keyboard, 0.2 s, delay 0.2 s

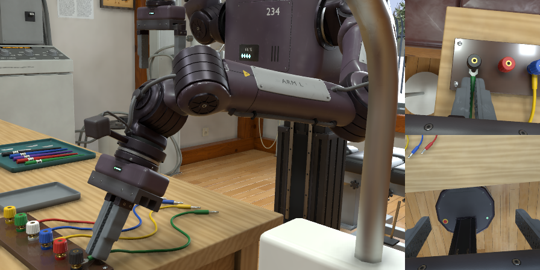R -90 50 1010, 0 100 0, -70 0 72, 110. L -133 273 573, -36 87 -35, -70 0 72, 5. Camera 1151, 0 20 98, 100 -2 0

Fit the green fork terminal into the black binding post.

L> a3 f1 s3 x5
